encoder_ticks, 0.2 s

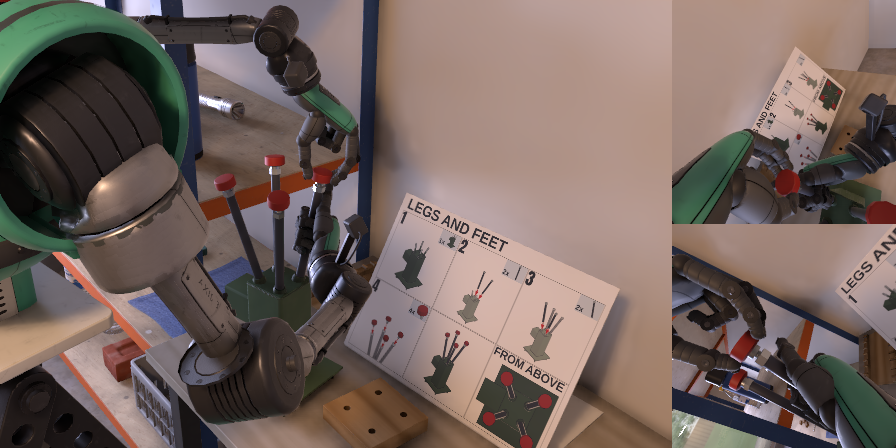R joints 17 14 -34 66 136 -41 -16, 486 46 318, -13 97 19, 98 15 -14, 0, tips 64 98 77, 23 44 56, 5 45 53, -13 44 53, -28 41 61. L joints 74 22 -78 84 65 -71 23, 511 -15 393, -17 13 -98, -77 61 21, 24, tips 15 -28 124, 24 -67 125, 6 -67 125, -10 -40 58, -21 -40 53. Torso joints 437. Base. Camera -284 -741 897, 66 58 -48, 66 -75 1
2245,2203,1666,2800,3601,1582,1867,0,64,98,77,23,44,56,5,45,53,-13,44,53,-28,41,61,2893,2299,1156,3005,2791,1243,2311,24,15,-28,124,24,-67,125,6,-67,125,-10,-40,58,-21,-40,53,437,0,0,2048

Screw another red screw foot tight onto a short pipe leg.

2248,2214,1655,2812,3589,1596,1878,0,64,96,80,23,47,56,5,47,52,-13,46,52,-28,42,60,2870,2277,1215,2884,3000,1243,1866,9,15,-43,120,22,-57,122,6,-59,122,-10,-40,58,-21,-41,52,437,0,0,2048
